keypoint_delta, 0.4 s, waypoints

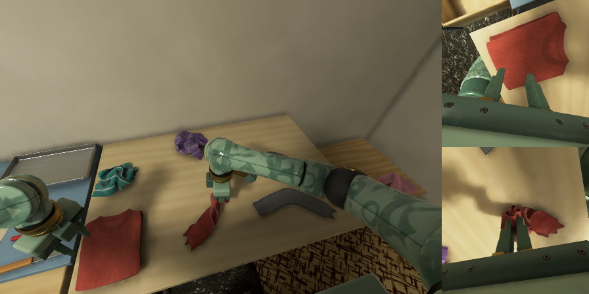R 3 561 326, 1 100 -1, 2 -1 -100, 7. L -360 507 167, 0 100 -1, 28 1 96, 36. Base. Head -15 45. Camera 1458, 0 71 71, 100 0 0

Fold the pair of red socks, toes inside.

R533545511499499505499499496 L500500500 B500500500
